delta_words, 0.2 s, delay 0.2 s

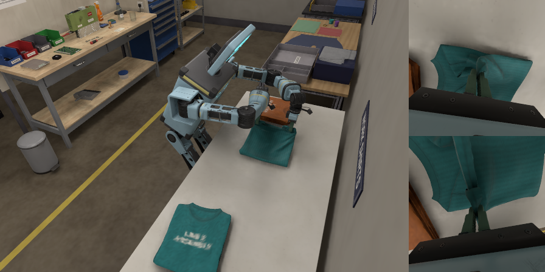R 304 1099 1451, -5 99 -11, -40 -12 -91, 7. L 498 1099 1365, -6 99 -12, -40 -14 -90, 5. Base. Camera 2013, -2 64 77, 100 3 0

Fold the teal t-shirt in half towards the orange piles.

R right 7 down 32 away 18 tipnear 6 tipleft 3 close 1 L right 8 down 29 away 18 tipnear 6 tipleft 3 close 5 B500500500
